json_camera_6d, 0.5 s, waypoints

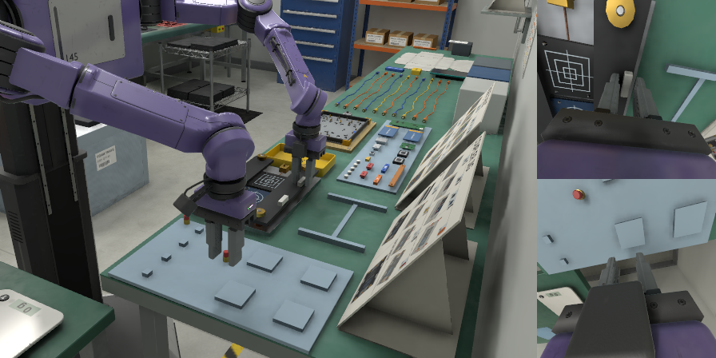R -76 130 849, -4 90 44, 88 24 -42, 31. L 88 0 1263, -4 90 43, 90 22 -38, 25. Base. Camera 597, 4 -90 -44
{"right": {"position": [-0.076, 0.130, 0.849], "rotation": [0.479, -0.367, 0.797, 0.877, 0.240, -0.416], "gripper": 0.031}, "left": {"position": [0.088, 0.000, 1.263], "rotation": [0.435, -0.375, 0.818, 0.899, 0.222, -0.377], "gripper": 0.025}, "base": [0.000, 0.000, 0.000]}

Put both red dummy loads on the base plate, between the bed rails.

{"right": {"position": [-0.079, 0.123, 0.884], "rotation": [0.463, -0.371, 0.805, 0.885, 0.234, -0.402], "gripper": 0.031}, "left": {"position": [0.077, -0.017, 1.247], "rotation": [0.435, -0.375, 0.819, 0.899, 0.222, -0.377], "gripper": 0.031}, "base": [0.000, 0.000, 0.000]}
